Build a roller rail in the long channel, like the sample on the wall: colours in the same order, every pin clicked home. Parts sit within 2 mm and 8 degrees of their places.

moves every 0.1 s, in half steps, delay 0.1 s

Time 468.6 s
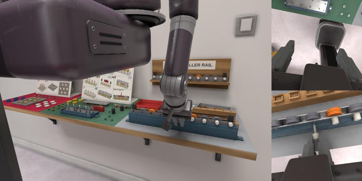C513 R540567389525579557592500460012e533454363 L424506428500600499592500460094e417389392

R509498520
R509498520
R511498525
R512498526502500501500
R511498525
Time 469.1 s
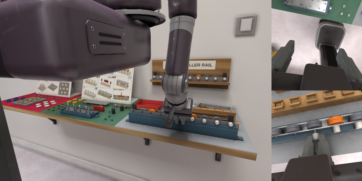C513 R542567393525579556592500460012e532453365 L424506427500600499592500460094e417389392

R512498526
hold
hold
R505498512
R503498505
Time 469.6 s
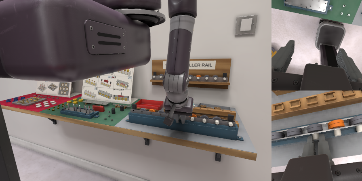C513 R543567395524580556591501459012e532452366 L423506427500600499592500460094e417389392

R500498500
R498498499
R497498497
hold
hold
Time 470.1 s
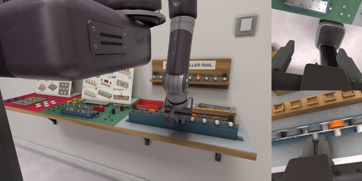C513 R543567395524579556591501460012e533453366 L424506428500600499592500460094e417389392

R498498499500498500510
hold
hold
hold
R498498496
